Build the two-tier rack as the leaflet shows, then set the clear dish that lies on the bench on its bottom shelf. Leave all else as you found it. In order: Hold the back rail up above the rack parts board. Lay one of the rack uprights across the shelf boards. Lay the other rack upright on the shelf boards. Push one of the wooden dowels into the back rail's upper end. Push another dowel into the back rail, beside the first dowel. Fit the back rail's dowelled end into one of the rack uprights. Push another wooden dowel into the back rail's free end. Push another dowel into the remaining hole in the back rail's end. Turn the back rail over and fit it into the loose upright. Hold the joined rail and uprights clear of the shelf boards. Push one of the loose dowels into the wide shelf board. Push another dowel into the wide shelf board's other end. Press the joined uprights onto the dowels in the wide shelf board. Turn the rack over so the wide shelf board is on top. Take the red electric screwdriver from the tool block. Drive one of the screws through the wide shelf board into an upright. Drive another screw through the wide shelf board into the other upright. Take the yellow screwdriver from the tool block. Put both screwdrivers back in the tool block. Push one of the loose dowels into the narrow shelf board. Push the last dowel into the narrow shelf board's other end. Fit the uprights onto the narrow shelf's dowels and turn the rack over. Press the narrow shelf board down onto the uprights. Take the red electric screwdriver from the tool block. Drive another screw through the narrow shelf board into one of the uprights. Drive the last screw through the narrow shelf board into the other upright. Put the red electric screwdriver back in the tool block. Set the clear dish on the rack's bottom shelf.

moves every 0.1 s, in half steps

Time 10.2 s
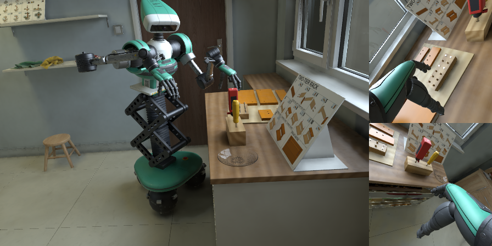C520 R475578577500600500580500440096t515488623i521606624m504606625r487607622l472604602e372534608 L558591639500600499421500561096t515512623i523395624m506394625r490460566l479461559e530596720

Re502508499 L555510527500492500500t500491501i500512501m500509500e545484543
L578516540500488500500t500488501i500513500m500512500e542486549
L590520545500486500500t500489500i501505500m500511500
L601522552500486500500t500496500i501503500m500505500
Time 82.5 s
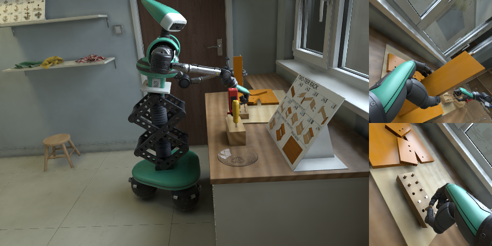C520 R570610612499600500593501536000t517536606i519555608m506544569r490541561l479540555e470539581 L589590725477501403403500523054t515489624i524420626m506420625r490457556l478458551e493606780

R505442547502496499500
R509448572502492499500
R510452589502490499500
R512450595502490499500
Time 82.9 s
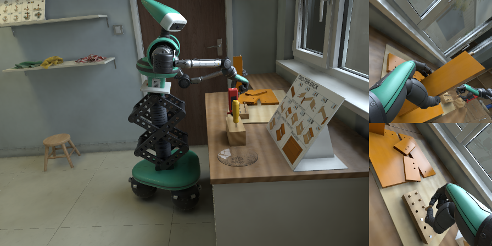C520 R572599628500600500591499541000t517536606i519555608m506544569r490541561l479540555e473539581 L589590725477501403403500523054t515489624i524420626m506420625r490457556l478458551e493606780

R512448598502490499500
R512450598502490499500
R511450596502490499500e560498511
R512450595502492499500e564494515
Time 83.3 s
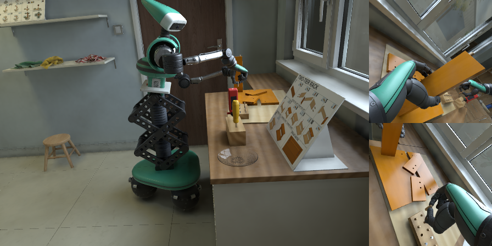C520 R575588648501600501588498548000t517536606i519555608m506544569r490541561l479540555e485541583 L589590725477501403403500523054t515489624i524420626m506420625r490457556l478458551e493606780

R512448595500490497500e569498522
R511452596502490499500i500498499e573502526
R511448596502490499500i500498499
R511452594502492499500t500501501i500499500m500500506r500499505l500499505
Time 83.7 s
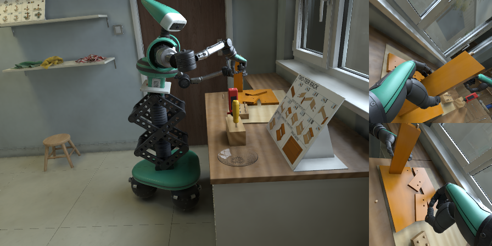C520 R578578669502600502584497554000t517538605i519552607m506544569r490541561l479540555e501540588 L589590725477501403403500523054t515489624i524420626m506420625r490457556l478458551e493606780

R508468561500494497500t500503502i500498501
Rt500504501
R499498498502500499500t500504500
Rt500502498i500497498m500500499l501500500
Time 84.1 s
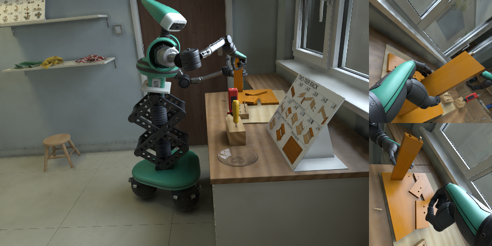C520 R579575674503600502583496555000t517540607i519552609m506544574r490540566l478539560e507540592 L589590725477501403403500523054t515489624i524420626m506420625r490457556l478458551e493606780

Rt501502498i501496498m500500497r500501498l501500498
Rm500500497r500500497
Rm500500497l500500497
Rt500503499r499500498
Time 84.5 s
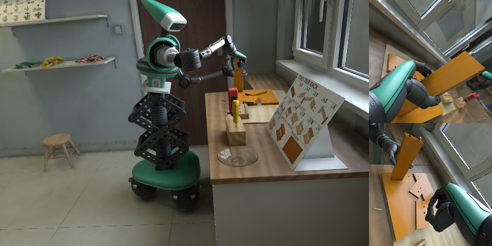C520 R579575674503600502583496555000t518540606i520551608m507544570r491540563l479540557e506540592 L589590725477501403403500523054t515489624i524420626m506420625r490457556l478458551e493606780

R492516509496496498500t500501499i500500499 Lt502469494i498516498m500514497
R480542523492492493500t500496500i499506500m500500502r500500501l500500501
R470564537488488492500t500491500i498511500m500499503r500500502l500500502
R465576543487486490500t500491501i498511500m500499503r500500502l500499502
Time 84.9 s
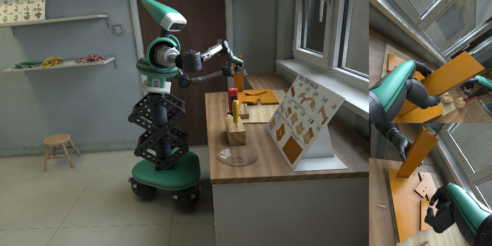C520 R575585679508600496579496561002t518534606i518559608m507543572r490540564l479539558e508542592 L589590725477501403403500523054t515489624i523420626m507420626r490457556l478458551e493606780

R461586547484484490500i499507500m500500502r500500502l500500502
R459590548483482488500t500498500r500500502
R460588545484484487500e526530523
R463582543486486488500
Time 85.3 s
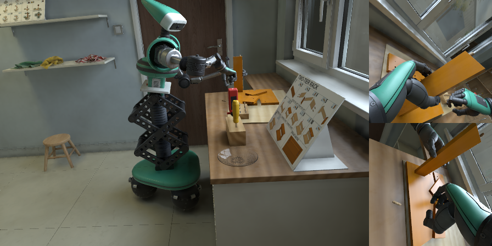C520 R567604689517597486571498570008t518530606i518564608m507543574r490540566l478539559e513549597 L589590725477501403403500523054t515489624i523420626m507420626r490457556l478458551e493606780

R466572538487486490500
R471566534488488492500
R477560526491490492500
R487556516493492495500
